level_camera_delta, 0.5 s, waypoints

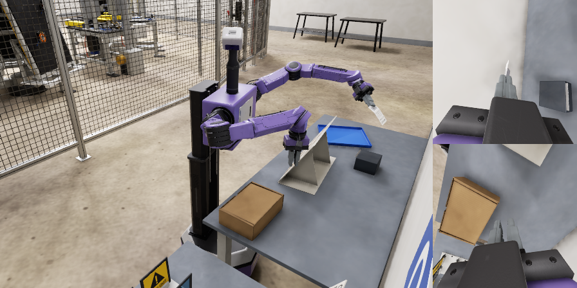R 327 702 1137, 0 100 0, 100 0 5, 13. L 795 588 1514, 16 41 -90, -38 87 33, 0. Base. Camera 1733, 0 47 88, 100 0 0

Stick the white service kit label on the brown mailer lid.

R498500498500500500500 L499500496500500500499 B468504357
